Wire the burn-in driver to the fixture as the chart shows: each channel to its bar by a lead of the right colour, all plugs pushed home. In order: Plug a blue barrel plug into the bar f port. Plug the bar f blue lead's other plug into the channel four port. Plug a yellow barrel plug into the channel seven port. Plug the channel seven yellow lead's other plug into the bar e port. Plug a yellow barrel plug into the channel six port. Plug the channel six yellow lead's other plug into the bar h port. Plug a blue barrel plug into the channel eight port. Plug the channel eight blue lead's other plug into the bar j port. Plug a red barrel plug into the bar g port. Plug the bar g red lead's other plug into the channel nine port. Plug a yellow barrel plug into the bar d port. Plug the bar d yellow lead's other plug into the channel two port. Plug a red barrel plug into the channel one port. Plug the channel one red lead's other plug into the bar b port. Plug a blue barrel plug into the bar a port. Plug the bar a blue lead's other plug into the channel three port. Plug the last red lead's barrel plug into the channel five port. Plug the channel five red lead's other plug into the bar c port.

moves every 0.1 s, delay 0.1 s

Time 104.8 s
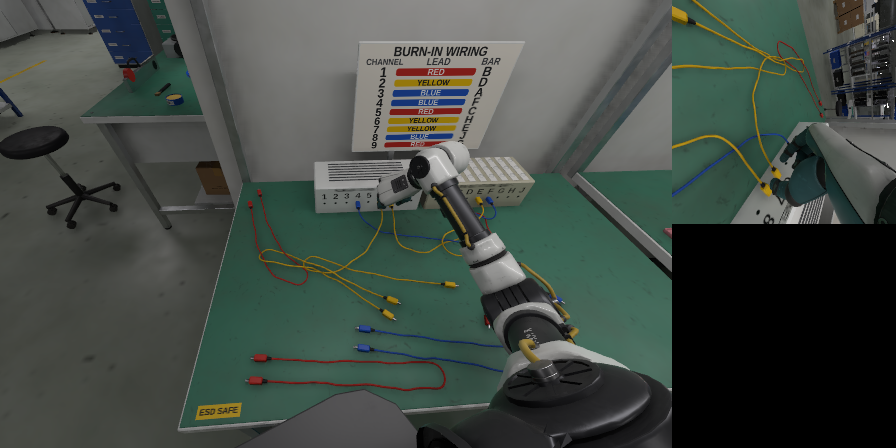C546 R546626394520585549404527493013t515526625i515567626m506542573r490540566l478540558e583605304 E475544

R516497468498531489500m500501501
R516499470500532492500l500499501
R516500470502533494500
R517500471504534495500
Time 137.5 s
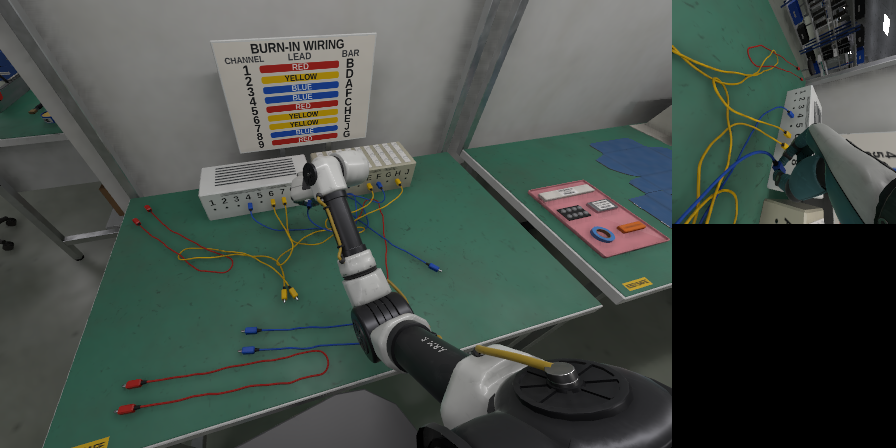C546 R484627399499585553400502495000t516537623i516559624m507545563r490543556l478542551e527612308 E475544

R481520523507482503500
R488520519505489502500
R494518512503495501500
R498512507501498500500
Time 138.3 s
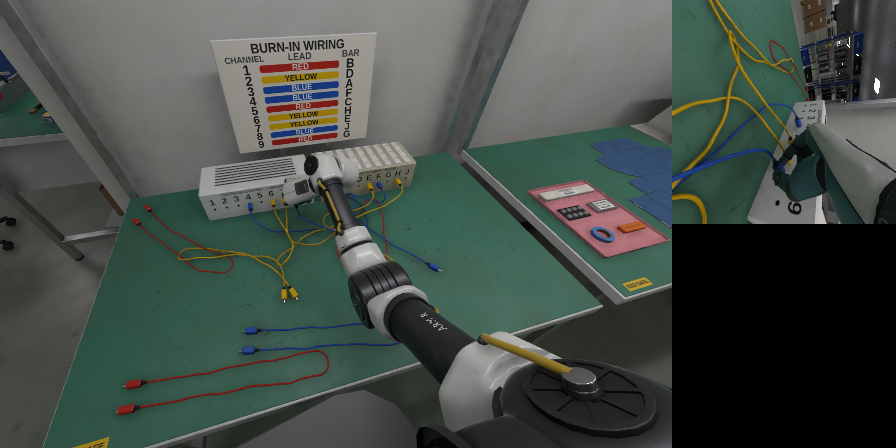C546 R476638410483580558404500472000t517537623i516559624m507545563r490543556l478542551e526605315 E475544

hold
hold
Rt502521491
hold
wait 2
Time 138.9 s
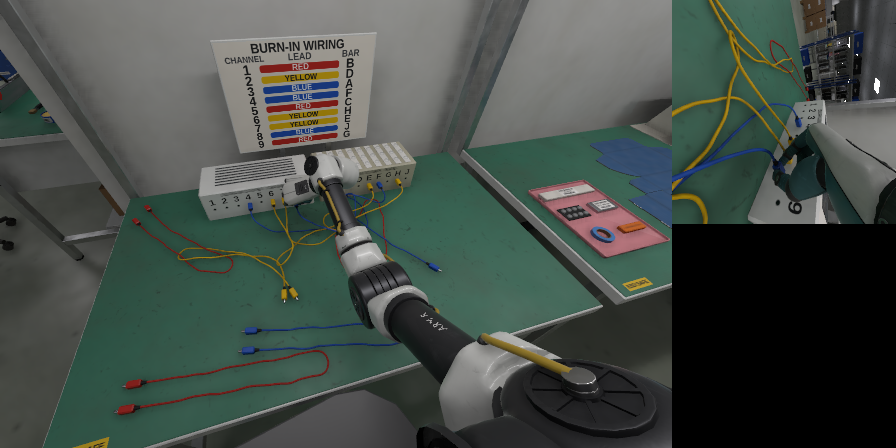C546 R476638410483580558404500472000t517537623i516559624m507545563r490543556l478542551e526605315 E475544

hold
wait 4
Rt501521491
hold
hold
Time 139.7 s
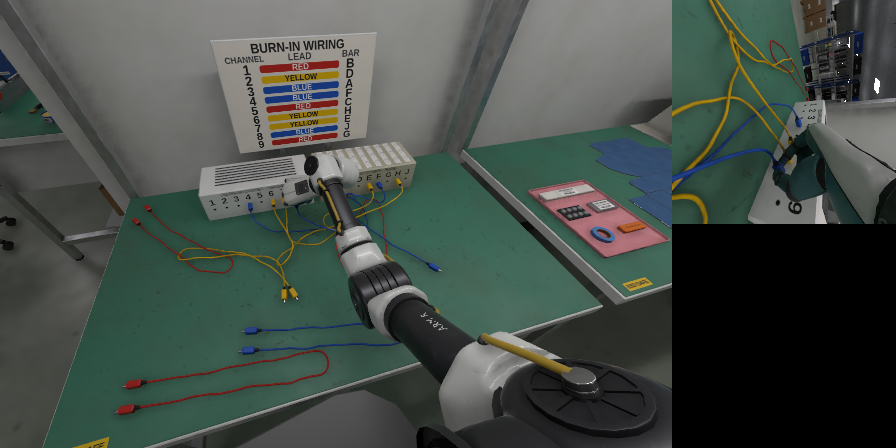C546 R476638410483580558404500472000t516537623i516559624m507545563r490543556l478542551e526605315 E475544

hold
hold
hold
hold
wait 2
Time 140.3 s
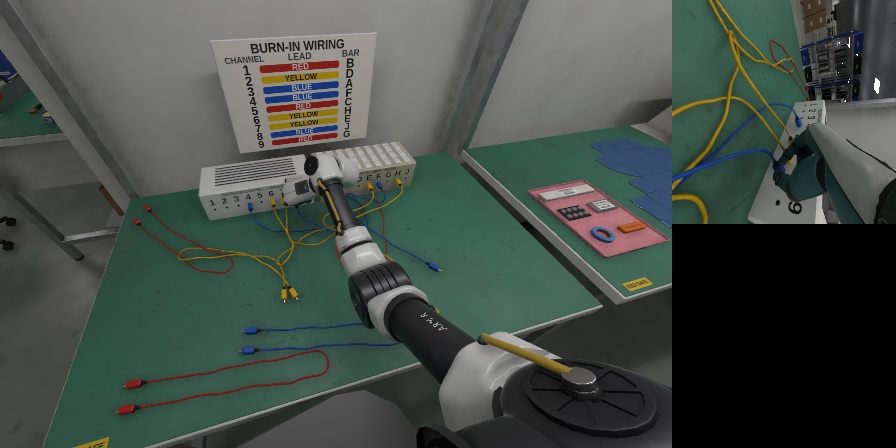C546 R476638410483580558404500472000t516537623i516559624m507545563r490543556l478542551e526605315 E475544

hold
hold
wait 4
R500498501500497500500
R500498503500494500500
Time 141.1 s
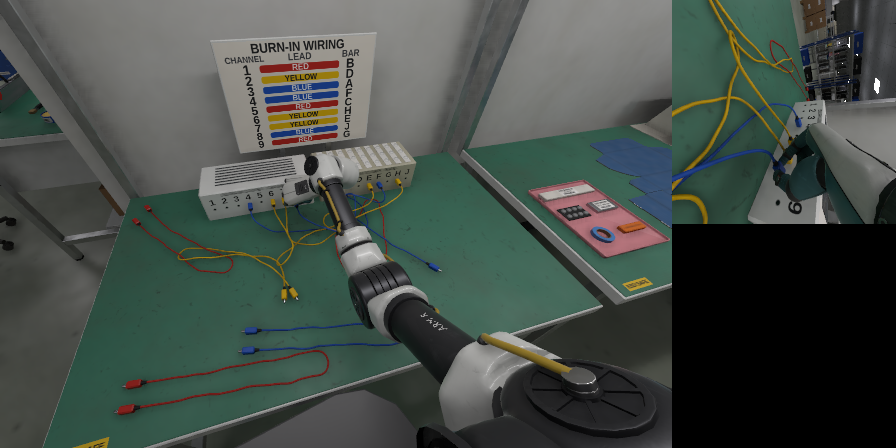C546 R476638410483580558404500471000t516537623i516559624m507545563r490543556l478542551e526604315 E475544

R500498504
R499499503
R498498502
R498497502
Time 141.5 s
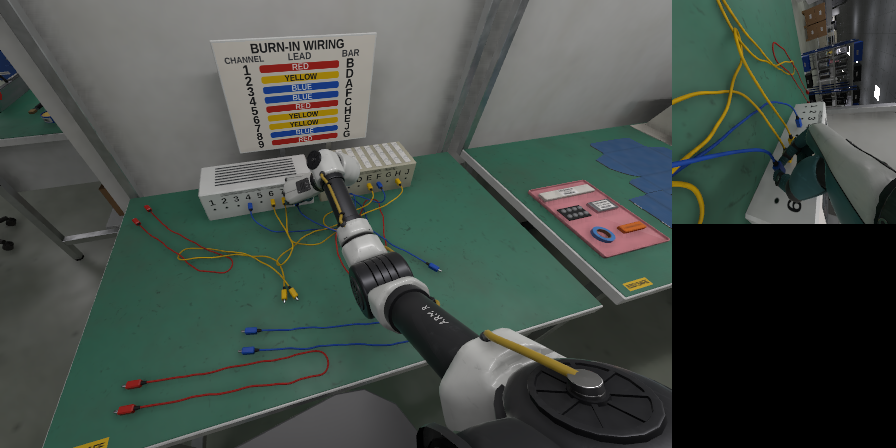C546 R476638412480580557405500467000t515537623i516559624m507545563r490543556l478542551e526601318 E475544

R498497502
R499497502
R499498502
R499497502
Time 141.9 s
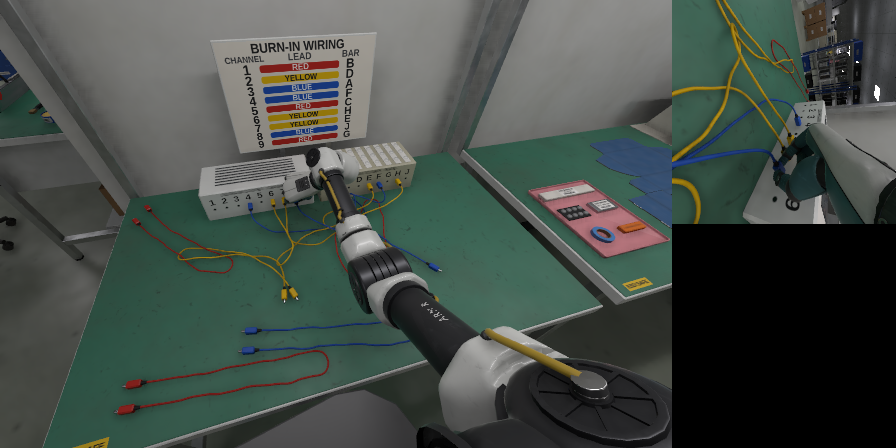C546 R475638413480580557405500467000t516537623i516559624m507545563r490543556l478542551e525599319 E475544

hold
hold
hold
hold
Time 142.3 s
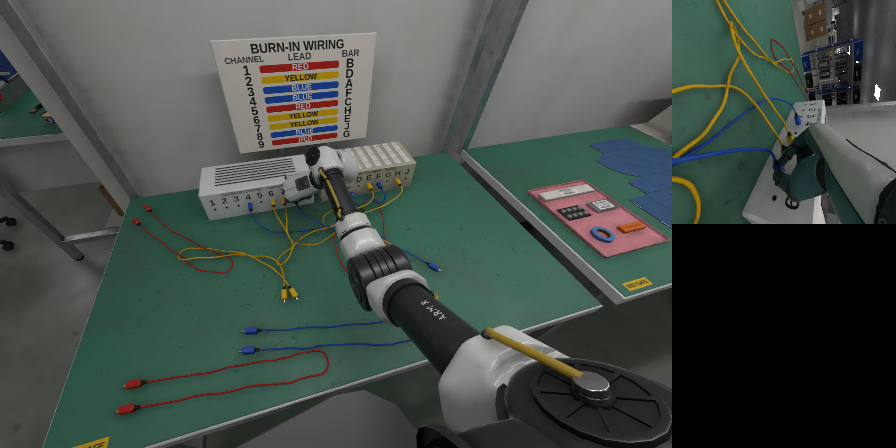C546 R475638413480580557405500467000t516537623i516559624m507545563r490543556l478542551e525599320 E475544

hold
hold
R499498501501497500500t502524489i504476488
R499498503501494500500t503529486i506471485
R499498504501493500500t503530485
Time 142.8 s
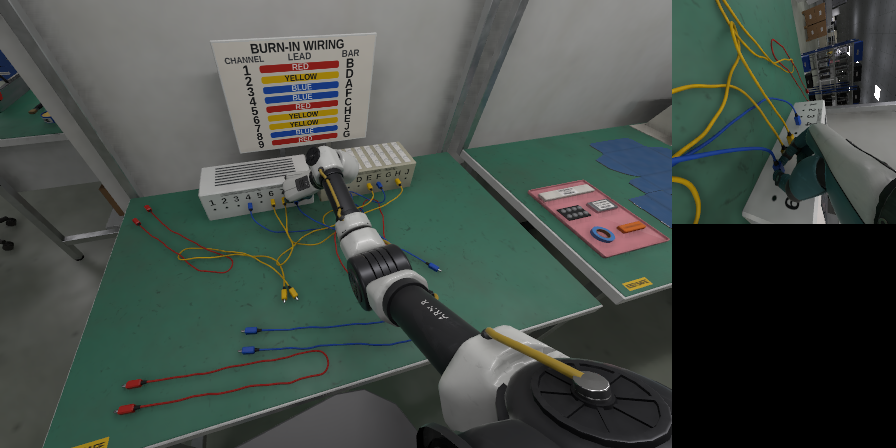C546 R475638414479580556406500465000t516537623i517559624m507545563r490543556l478542551e525597321 E475544

R499498504500494500500i505471485
R498497505500495500500
R498497505
R498497505
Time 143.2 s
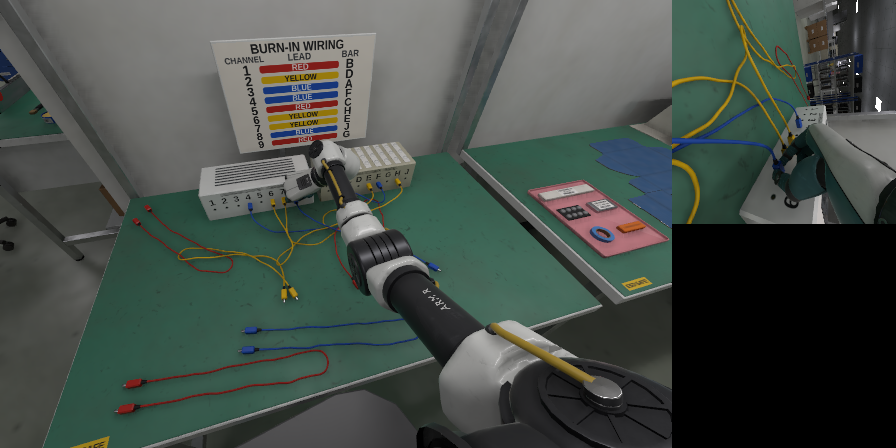C546 R475638415475580554409500458000t518538623i516559624m507545563r490543556l478542551e524590325 E475544

R499498504
R499498503
Rt499529485i506470484
R499498500501503500500
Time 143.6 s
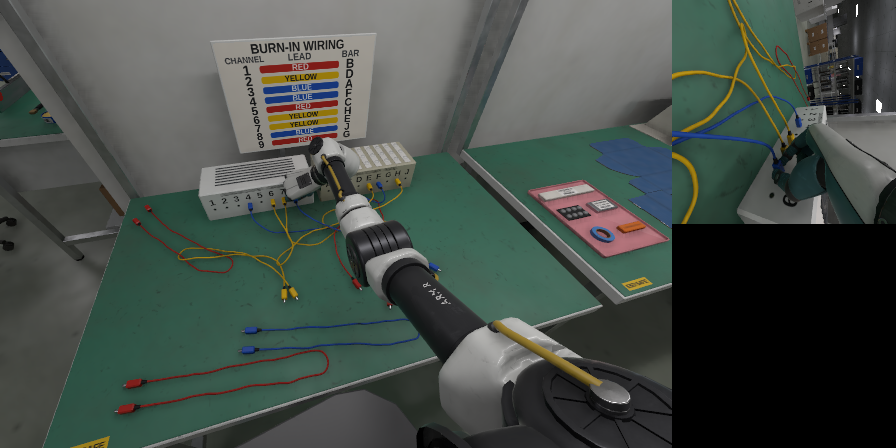C546 R475638416475580554410500457000t518538623i516559624m507545563r490543556l478542551e523589326 E475544

R499498498501507500500
R499498496501508500500
R500497496501507500500
hold
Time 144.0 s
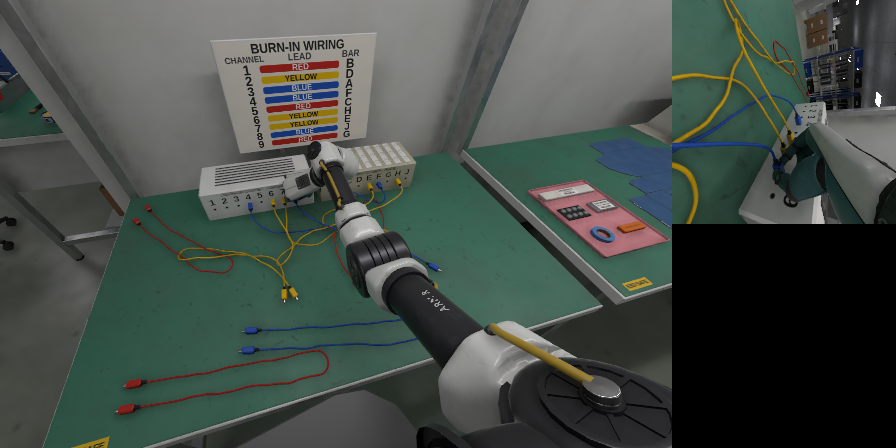C546 R475638415479580556406500465000t517538623i516559624m507545563r490543556l478542551e524596321 E475544

R500497497
hold
hold
R499497498t501516494i503484493
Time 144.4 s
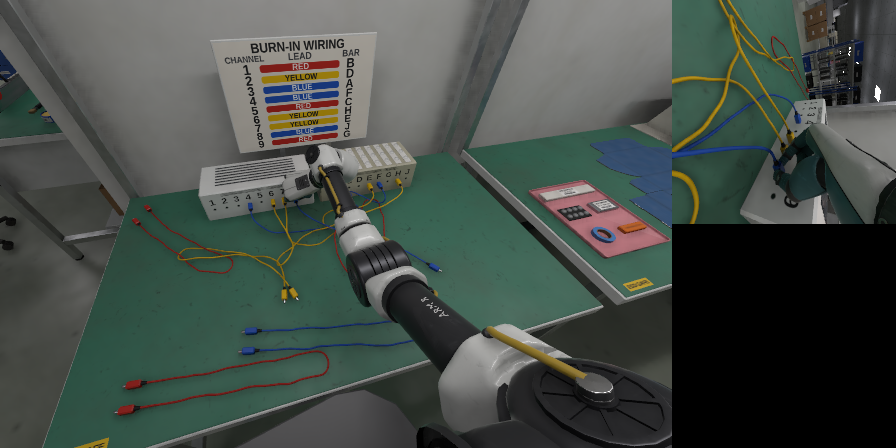C546 R475638414480580557406500467000t516538623i516559624m507545563r490543556l478542551e524597320 E475544

Rt501500500i500499500
Rt500498500i500502500
R500498498t500498500i500502500
Ri500501500
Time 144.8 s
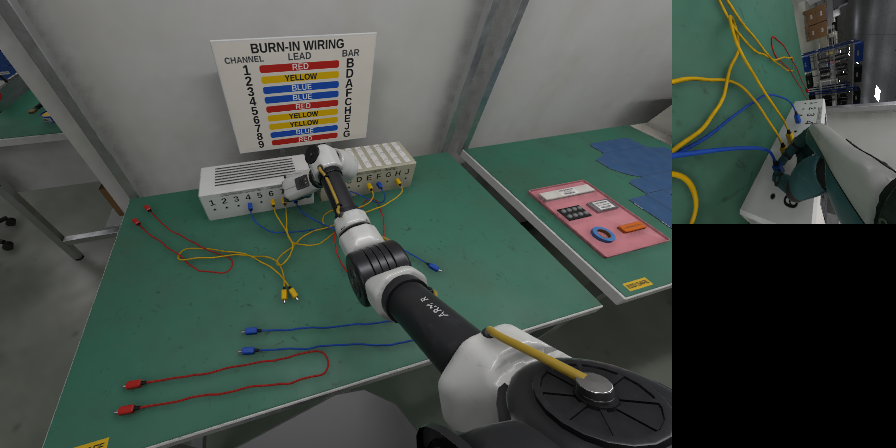C546 R475638415480580557406500467003t516535623i516561625m507545563r490543556l478542551e524597321 E475544

R500498498500501500500
hold
hold
Ri500499500
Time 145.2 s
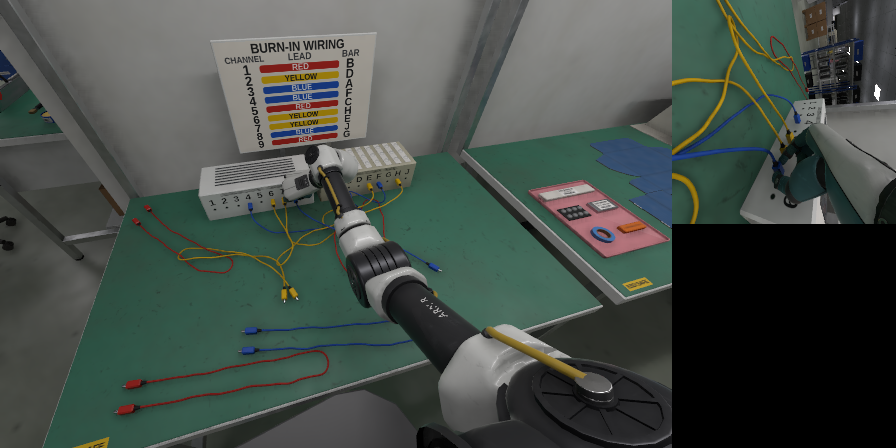C546 R475638414481580557405500467004t516534623i516561624m507545563r490543556l478542551e524597320 E475544

Ri500498500
hold
hold
Ri500498499
hold
R500498498
Rt500500499i500498499
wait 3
R501491495500498500500t500498501i500501500
R503484490499497500500
R509477484496498499500t500499500
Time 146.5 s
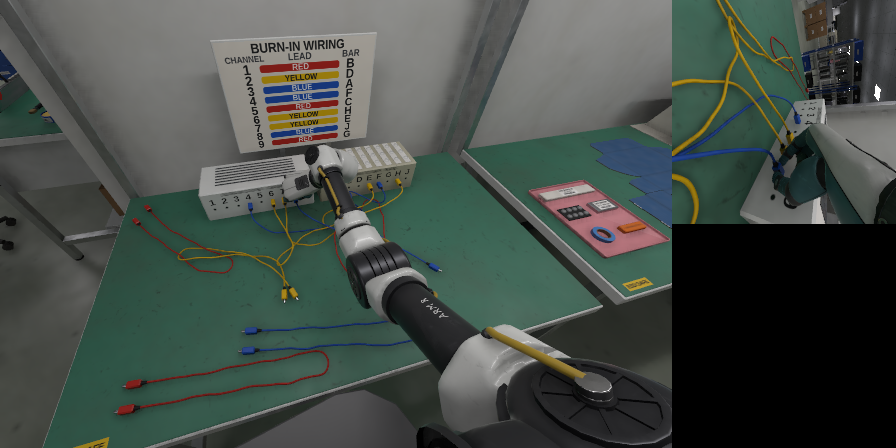C546 R475636413480580557406500466005t516533623i516561624m507545563r490543556l478542551e525598320 E475544

R515475478493501497500t500496500i500502500m500500502r500498502l500499502
R525476473490508494500t499496501i499504501m500500504r500498506l500499503
R534480471487516491500t499496501i499504501m500499504r500500505l501497504
R539487473486522490500i499503501m500499507r500499503l501499505
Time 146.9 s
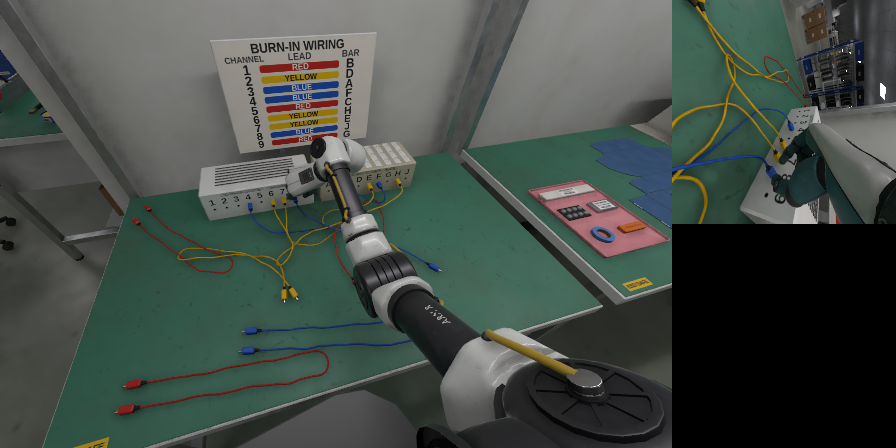C546 R483628405487586549404502471011t515529624i516564625m507545566r490541560l478540554e530605316 E475544

R540491476487526490500m500500504r500500502
R541495478489528490500m500501504r500500502l500500503
R542496479491530491500t500499500m500500502r500500502
R543497480492531491500m499500502r500500502l500500502
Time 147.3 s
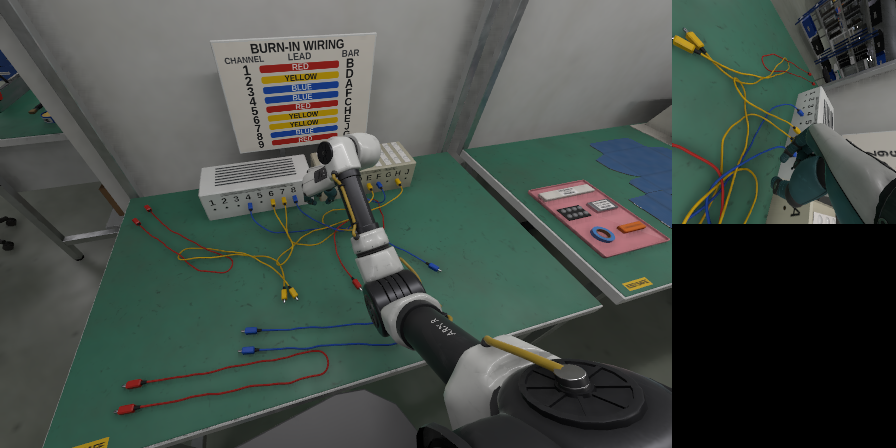C546 R500625396513593535401513504013t515528624i515566625m507544571r490541563l479539558e534611311 E475544

R542498480494531492500m499500502r500500502
R541499481495532493500
R541499481496533493500m500500502r500499501
R541499481498533494500r500499501
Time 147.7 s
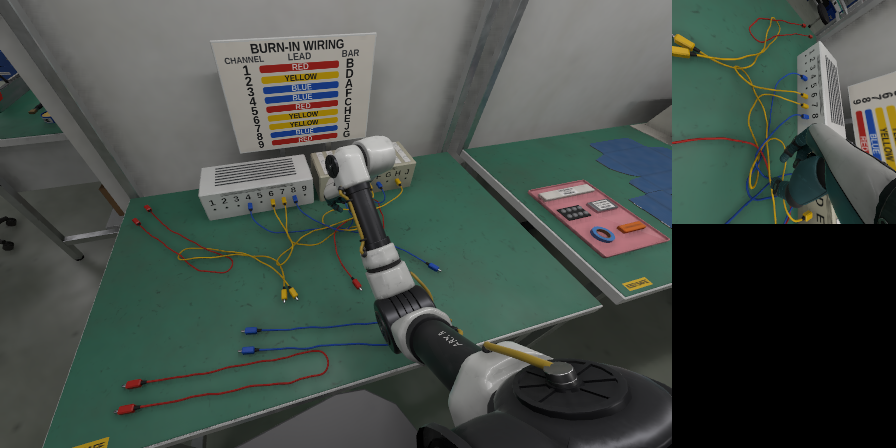C546 R517625388533593517413523543013t515527624i515566625m506544573r490541565l479539560e540615307 E475544

R541500481499533493500
R540501481501533493500
R539501481502533493500
R539501481503533494500
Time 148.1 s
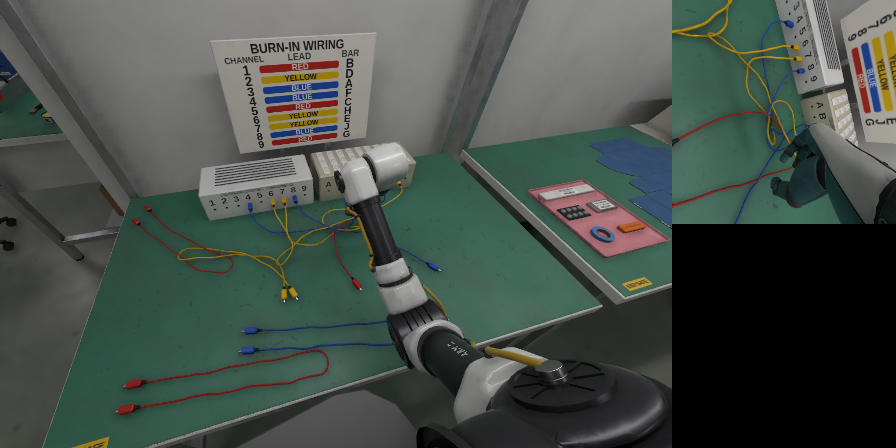C546 R534626380545590499443530576013t515527624i515566625m506544574r490540566l479539560e545619302 E475544

R538501481505533494500
R538502480506534493500
R537503480508534492500
R536503481509533491500
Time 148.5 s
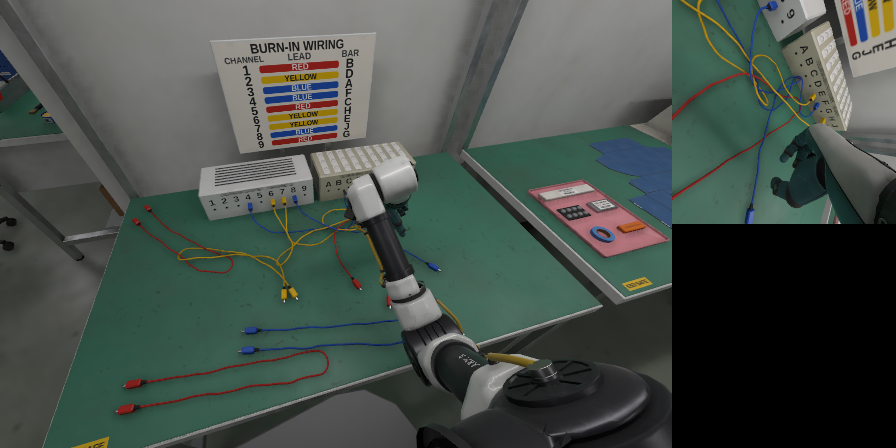C546 R549627373547587484485526595013t515527624i515566625m506544574r490540566l479539560e552622296 E475544

R535504482510533490500
R533506483511532490500
R529508484512530489500
R522510488510526490500
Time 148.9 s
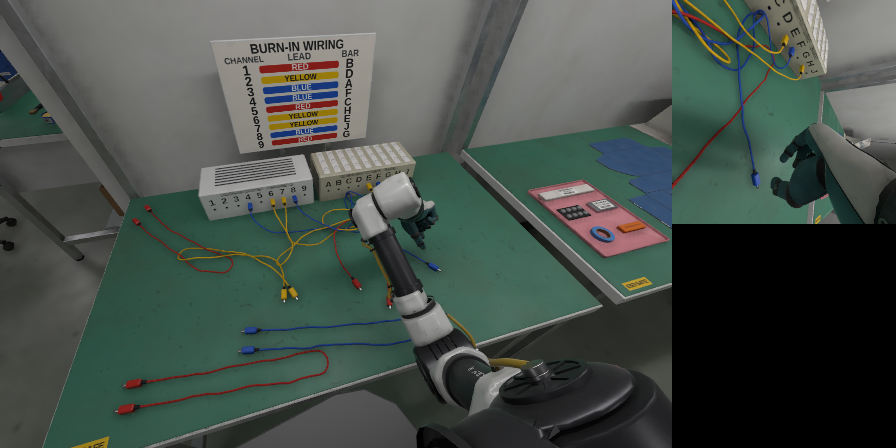C546 R563629366548584475530511595013t515527624i515566625m506544574r490540566l479539560e556624290 E475544

R515511491507521491500
R507511496502514493500
R502510498499508496500
R499506500
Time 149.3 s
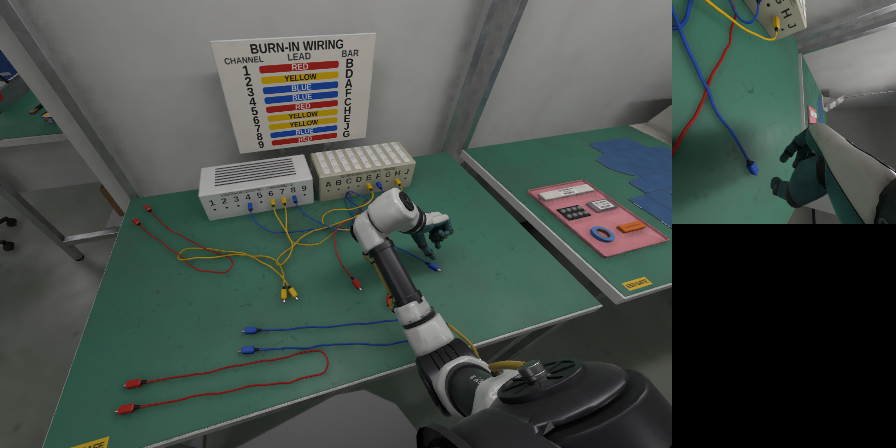C546 R569634363550581468554500584013t515527624i515566625m506544574r490540566l479539560e554625289 E475544

R499501499499501499500
hold
hold
hold
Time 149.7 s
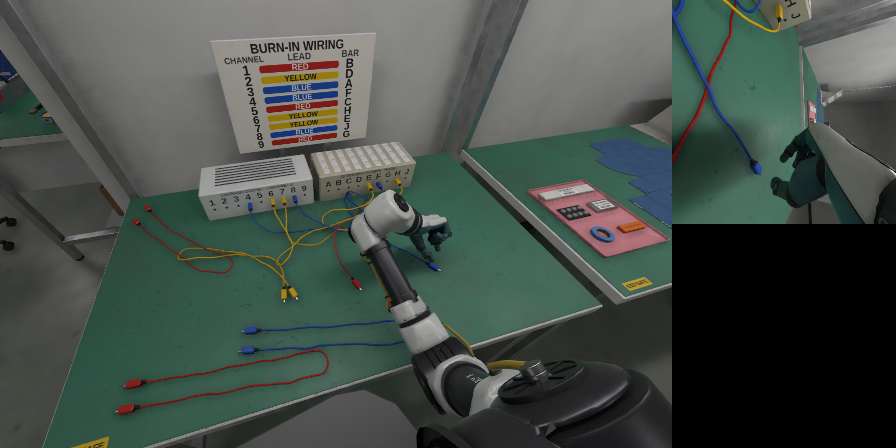C546 R569635363550580466556500583013t515527624i515566625m506544574r490540566l479539560e554625289 E475544

R502505498500502500500t500499500i500501500
R505512498500504500500
R506518497500505500500
R505520497501506500500
R503519498
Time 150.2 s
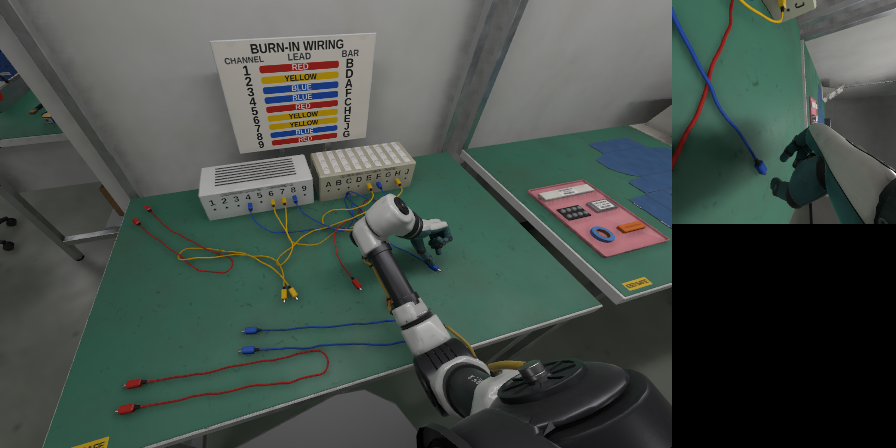C546 R571642362548580463561500579014t515526624i515567625m506544574r490540566l479539560e555626288 E475544

R502516498
R501511498
R500508498
hold
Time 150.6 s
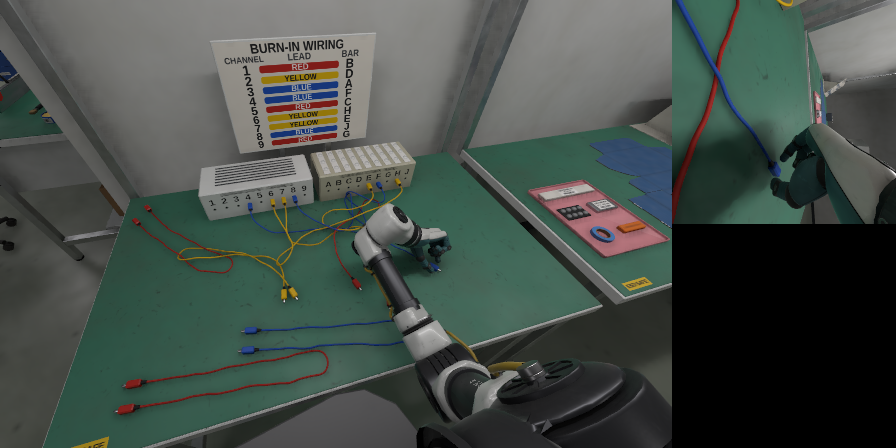C546 R571647362547580463562500578014t515526624i515567625m506544574r490540566l479539560e555626286 E475544

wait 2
Rt500501500i500498500
Rt501506499i501494499m500500498r500501498l500500498
Ri501493498m500500497r500500497
Rt501505499m500500497l501500497
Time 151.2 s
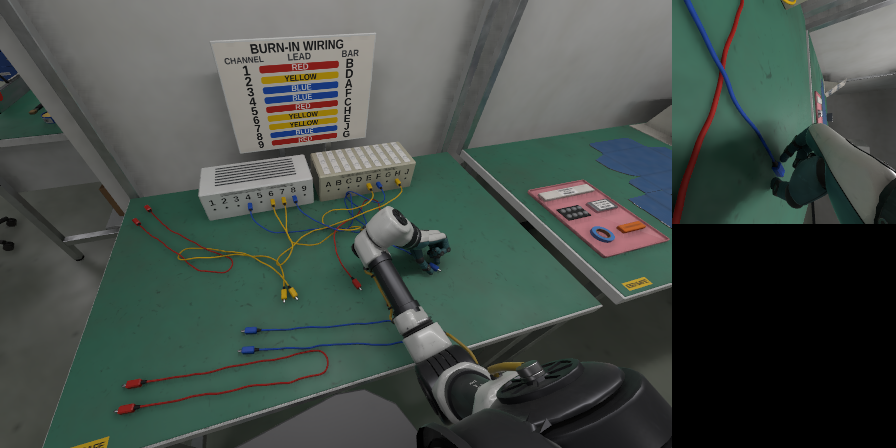C546 R571648362547580463562500578010t515529624i516564625m506544573r490540565l479539559e555626286 E475544

Rt500503500m500500497r500500497
Rt500503500i500497500m500500497r500500497l501501498
Rt500504499i500496499m500500497r500500497l500500498
Ri500497500m500500497r500500497l500500498
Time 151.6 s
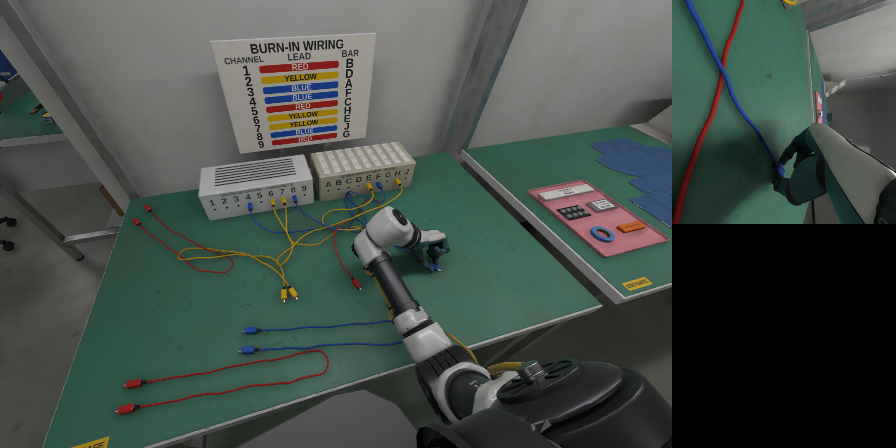C546 R571648362547580463562500578004t515533623i516560624m506544569r491540561l479540556e555626286 E475544

Rt500502500i500499500m500500497l500500498
Ri500499500m500500497r499501498l500501498
Rt500503500i500498500
Ri500497499r500501499l500501499
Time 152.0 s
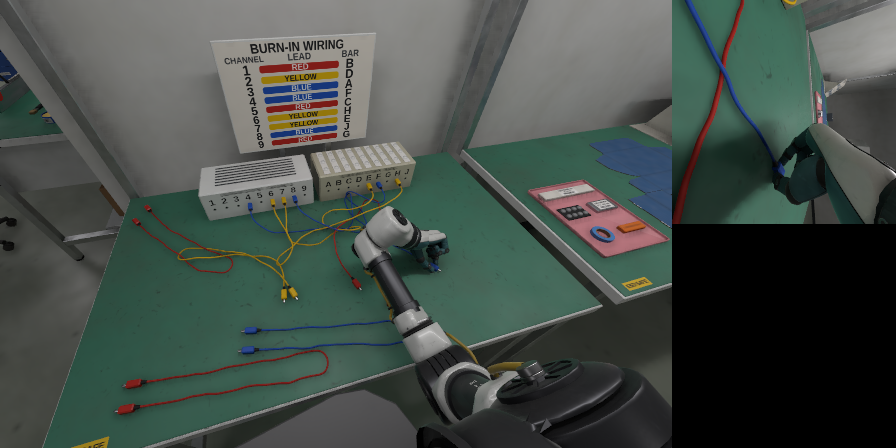C546 R571648362547580463562500578003t515534623i516559624m506544565r490541558l478541553e555626286 E475544

Rt500504499i500496499r500502499l500501499
Rt501505499i501495499m500501499
hold
R499497499t501507498i501494498r500501499
R499491499501500500500t501512496i502489496l500500499
R500483500503500500500t501513496i502488496m500500499
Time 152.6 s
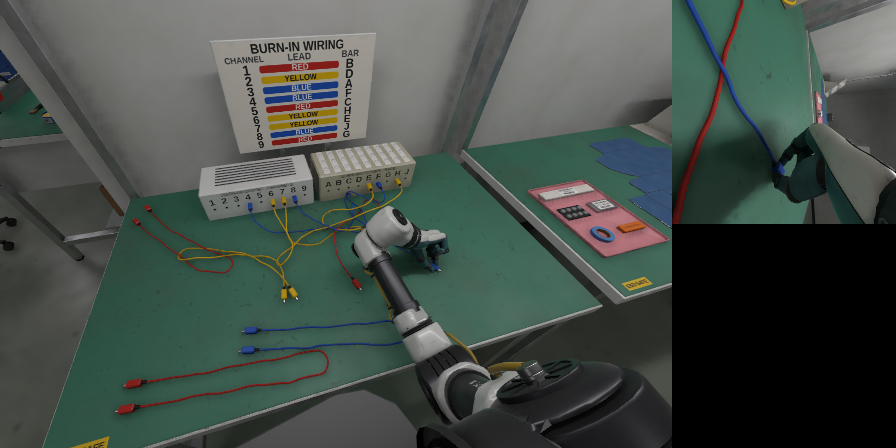C546 R571647362547580463562499578002t515535623i516558624m506545564r490543557l478542552e555626286 E475544

R500470500505497501500t501514495i502487495
R499462502504493502500
R498459507499483505500t502514495i502486495
R497463514493475507500t502515495i502485494
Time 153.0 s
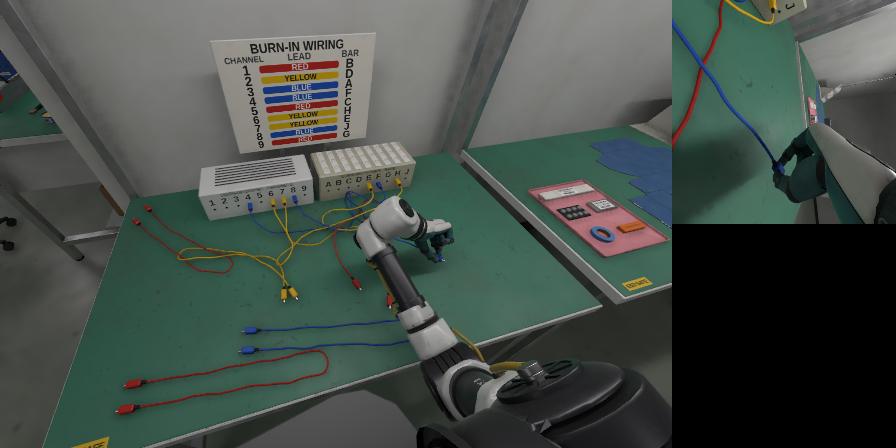C546 R571634364548583471554499584001t515535623i516558624m506545563r490543556l478542551e559625288 E475544

R496472519488469508500r500500499
R495481521485466507500t502518494i503482493
R494489522485466506500t502520492i503480491
R494492522486466506500t503522491i504479490
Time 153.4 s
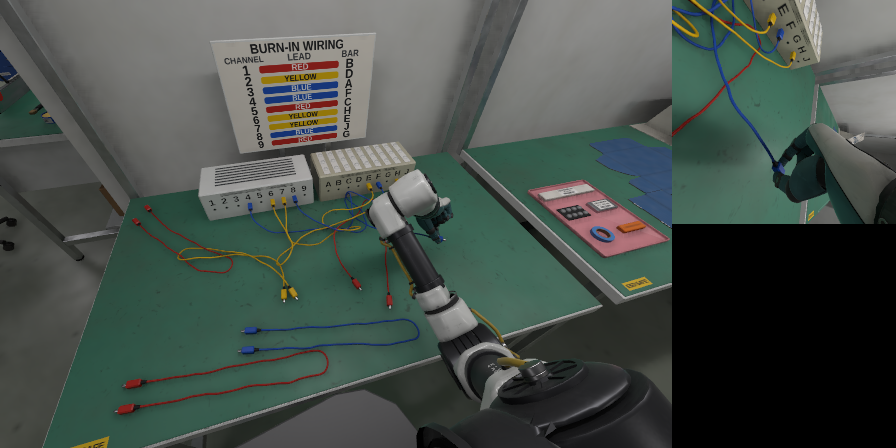C546 R569627372552583477512519597001t515536623i516558624m506545563r490543556l478541551e567619295 E475544

R494495522487465506500i504478490
R494497522488464506500
R494498522489464507500
R495499522490464507500
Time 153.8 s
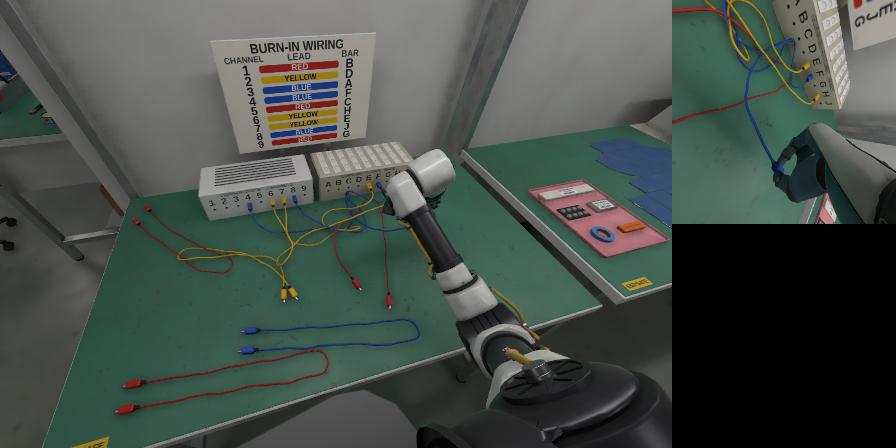C546 R567626382554584488464535586000t515536623i519558624m506545563r490543556l478541551e575612302 E475544

R496499522493464508500
R496500521495464509500
R498499518497467510500
R499499514498470510500
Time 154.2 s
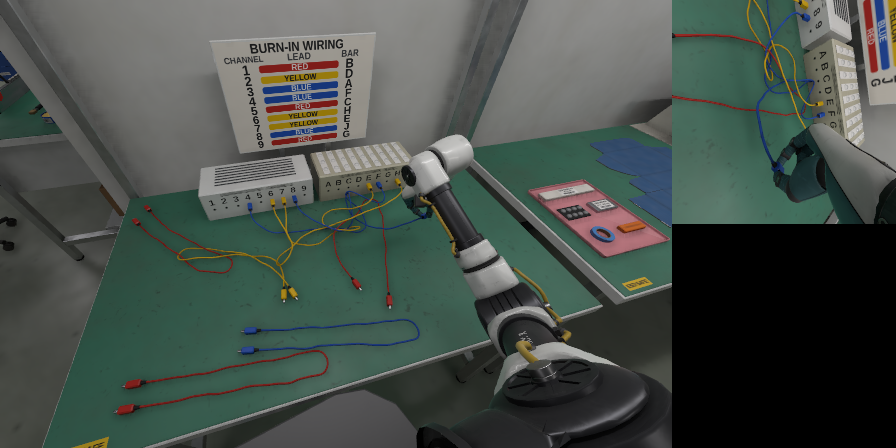C546 R565626391546589505425536556000t515536623i519558624m506545563r490543556l478541551e582604306 E475544

R500499510499476508500
R500499507500482507500
R500499503500490504500
Rt505522492
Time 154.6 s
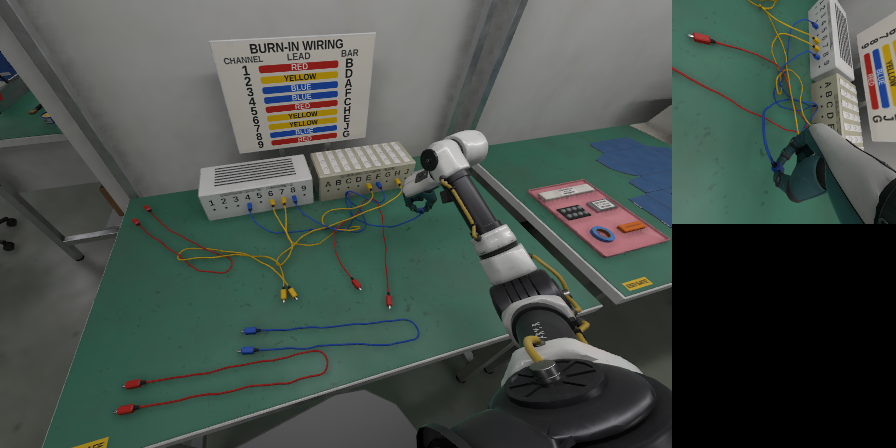C546 R565627394535592515410529534000t515536623i519558624m506545563r490543556l478541551e586599308 E475544

hold
hold
B500498501
B499492504
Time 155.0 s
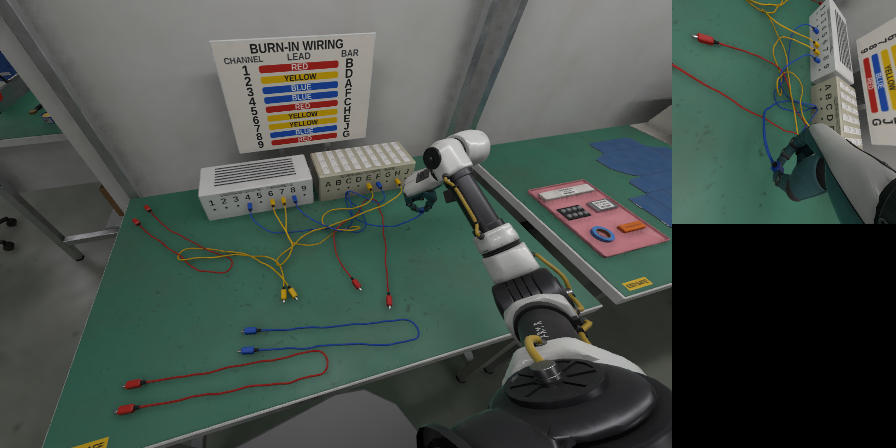C546 R565627394535592515410529534000t515536624i519558625m506545563r490543556l478541551e586599308 E475544

B499483509
Rt505522491i501477490 B498474514
R503500500500500501500 B498467518
B498460521
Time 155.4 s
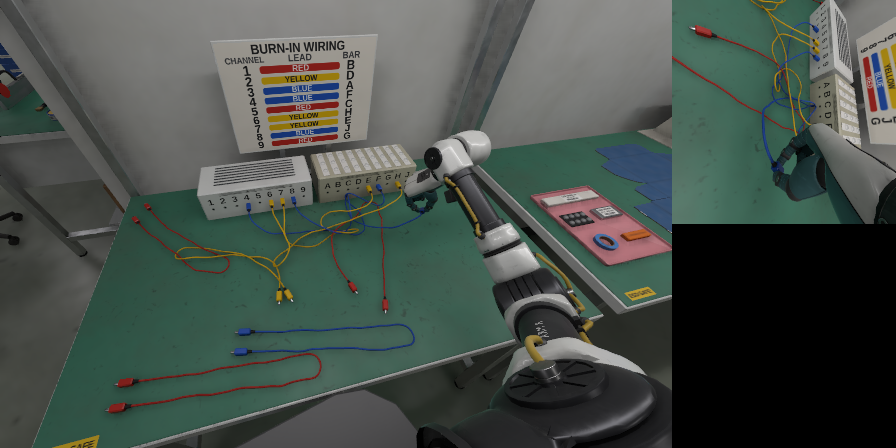C546 R566627395535593515410528534000t516536624i519558625m506545563r490543556l478541551e587598309 E475544

B498456523
B497454524
B497454524
R497497498 B497455524
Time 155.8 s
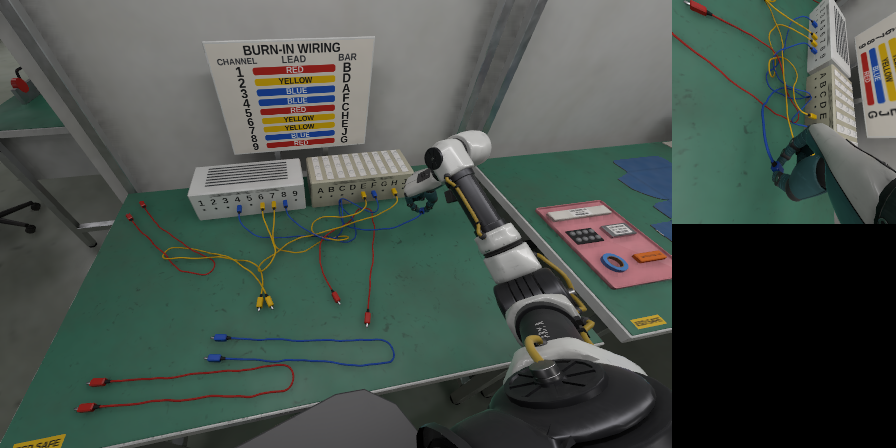C546 R565627394534593515410528534000t516536624i519558625m506545563r490543556l478541551e586598308 E475544

B498460522
B498465519
B498472515
Rt505522491i502477489 B498480510
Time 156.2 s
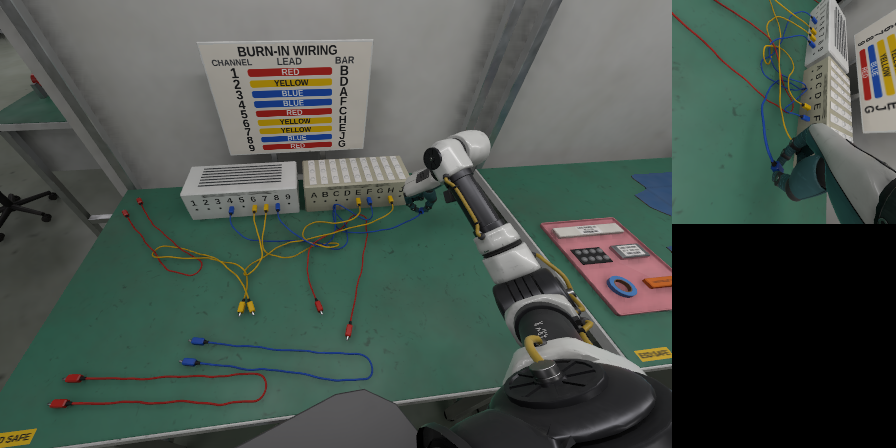C546 R564627394534593515410528534000t516536624i519558625m506545563r490543556l478541551e585599307 E475544

B499489505
hold
Ri504478490
hold
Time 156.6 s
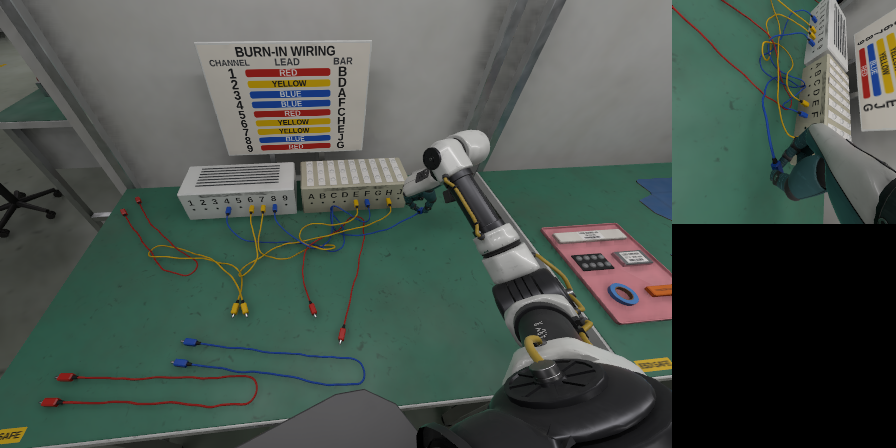C546 R564627394535593515410528534001t520536624i516557625m506545563r490543556l478541551e586599308 E475544

Rt500522491
hold
hold
hold
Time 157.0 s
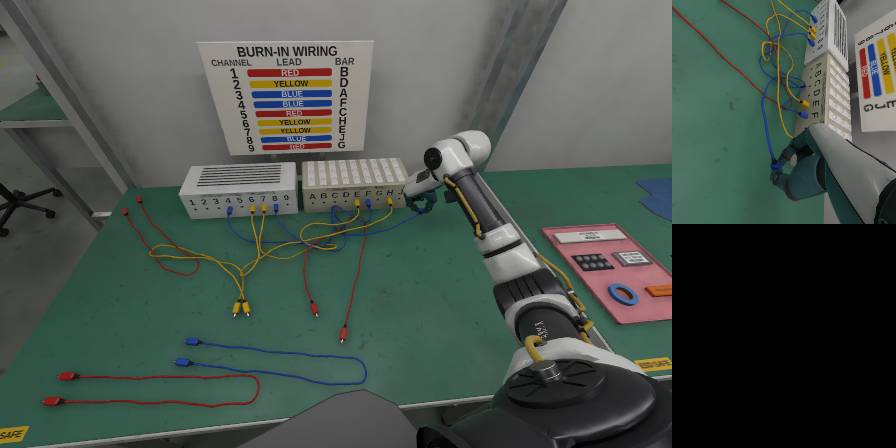C546 R565627394534593515410528534001t519536624i518558625m506545563r490543556l478541551e586598308 E475544

hold
hold
hold
R499498499502494501500
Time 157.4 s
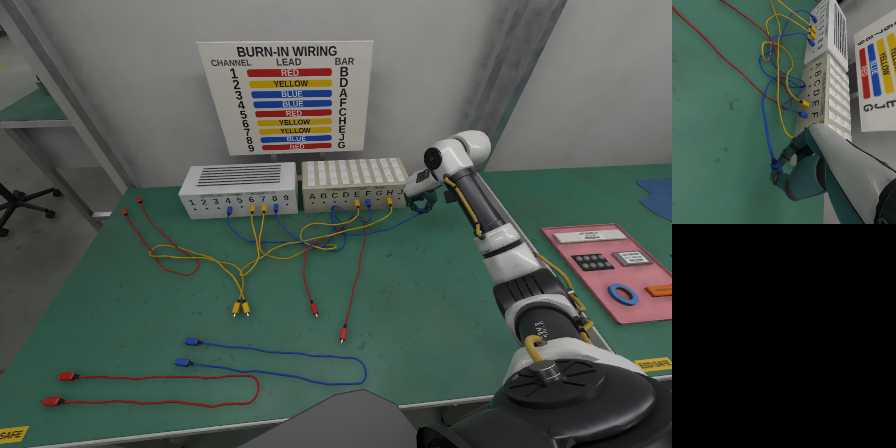C546 R565627394534593515410528534001t519536624i518558625m506545563r490543556l478541551e586599308 E475544

R498497499503487502500
R496496500506480503500t499522491i502477489
R493495502509475505500
R490495505513471507500
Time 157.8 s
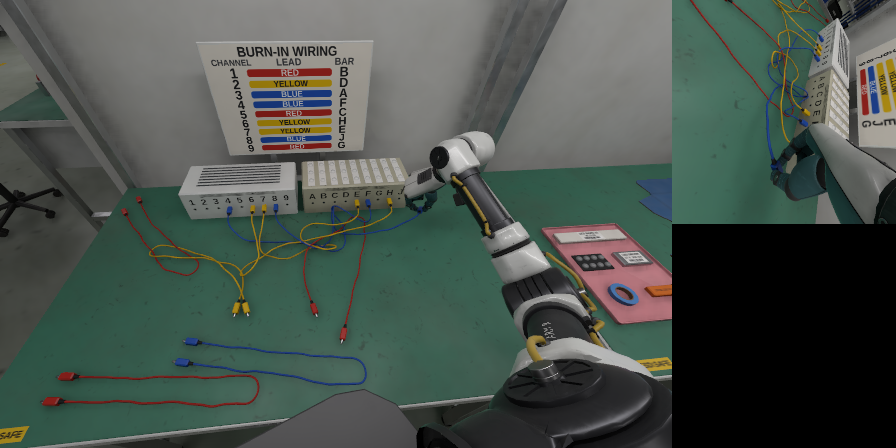C546 R563626396525592529403523513001t518536624i518558625m506545563r490543556l478541551e590596307 E475544

R489497508515470509500
R489507514518476511500
R490517520518483513500
R492524522514494512500
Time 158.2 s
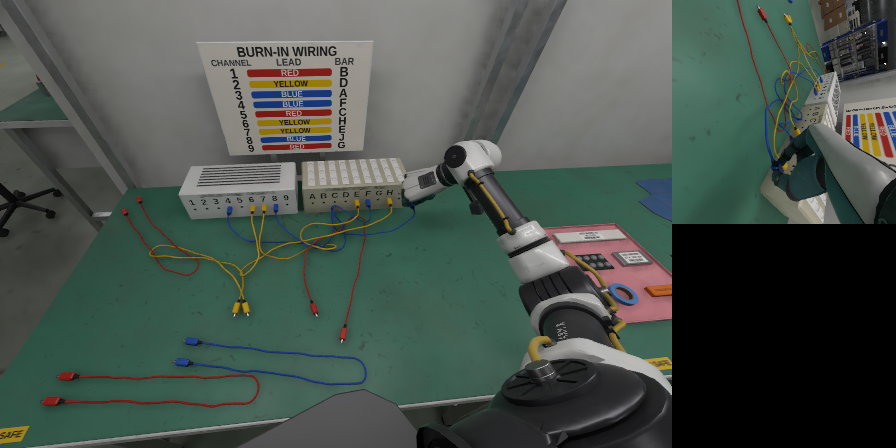C546 R558629402499585553402509484000t517536624i518558625m506545563r490543556l478541551e594594306 E475544

R495524520508502510500
R497519514504506506500
R498512508502505503500
R499506503501503501500
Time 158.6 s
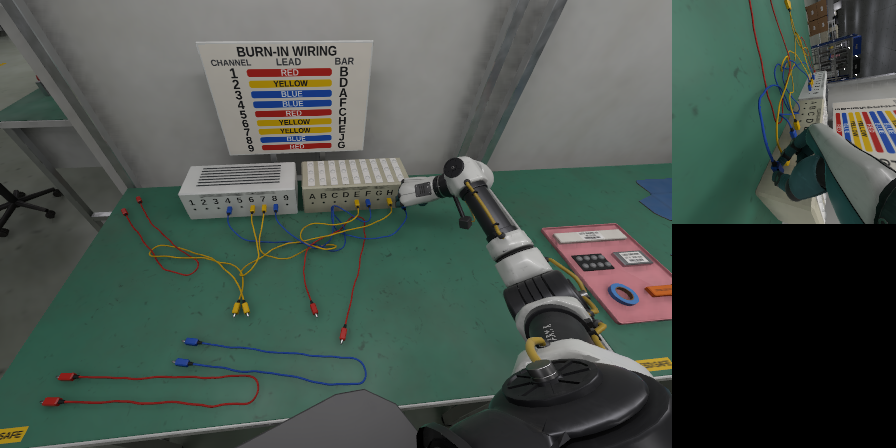C546 R556637409493580560401501488000t516536624i518558625m506545563r490543556l478541551e589598306 E475544

hold
hold
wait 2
R498497501
R498497504
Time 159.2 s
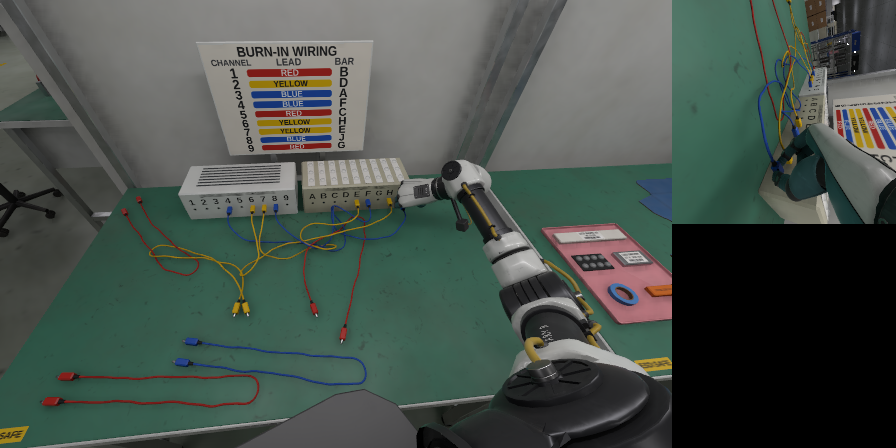C546 R556638410494580560401500489000t516536624i518558625m506545563r490543556l478541551e588599307 E475544

R498497505
R499497504
R500498503
R500498503t504521491
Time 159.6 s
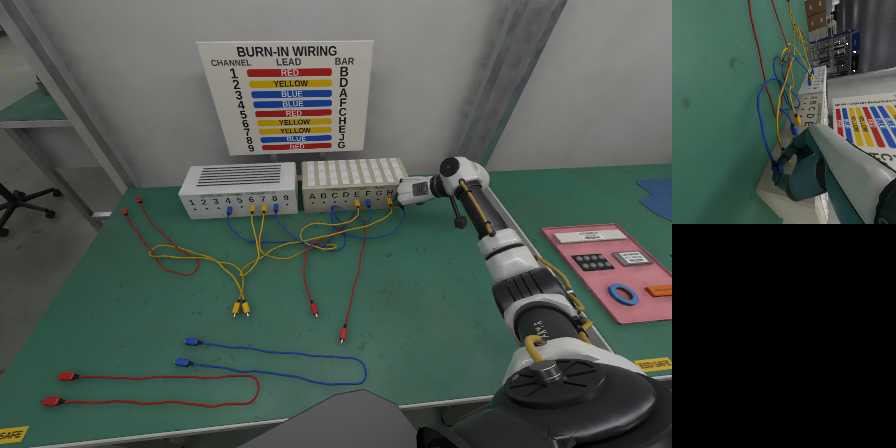C546 R556638412494580560401500489000t516536624i518558625m506545563r490543556l478541551e585598309 E475544

R499498503
R499497502
R499497502
R499497502500501500500
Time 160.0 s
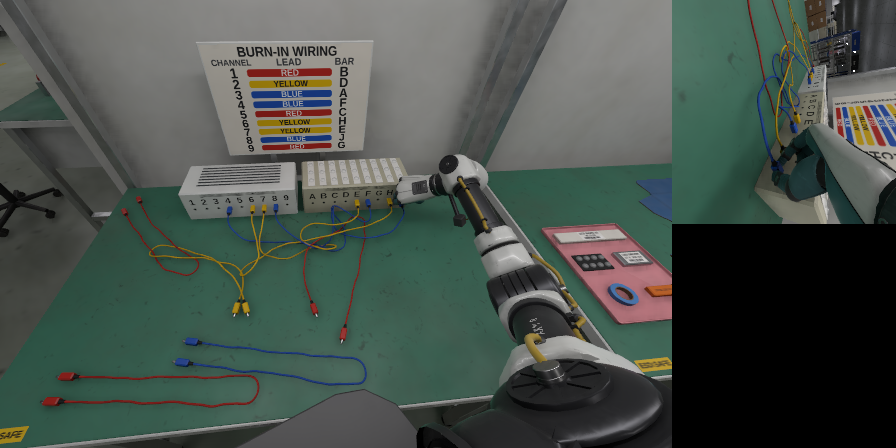C546 R556637413494580560401500489001t517536624i518558625m506545563r490543556l478541551e584598310 E475544

hold
R500498500
hold
hold
R501498502500497500500t502529486i504470483
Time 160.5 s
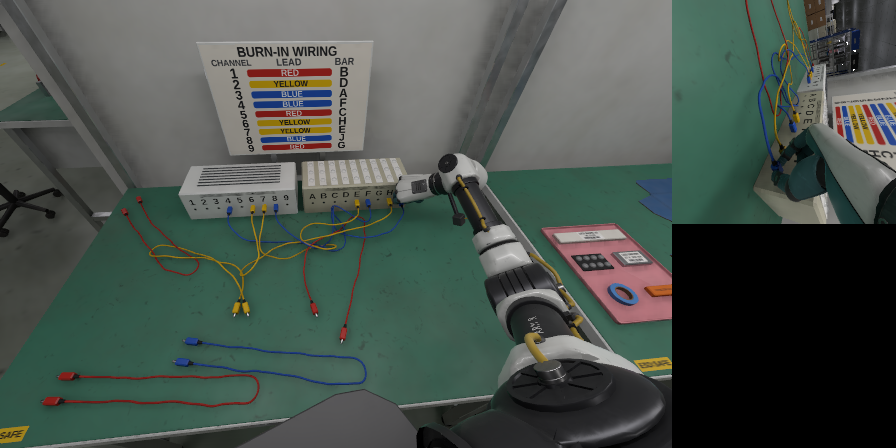C546 R556637414494580560401500490001t518536624i518557625m506545563r490543556l478541551e583598311 E475544

R501498503500494500500t503531485i505468482
R501498504501493500500
R500498505501494500500
R500498505501496500500
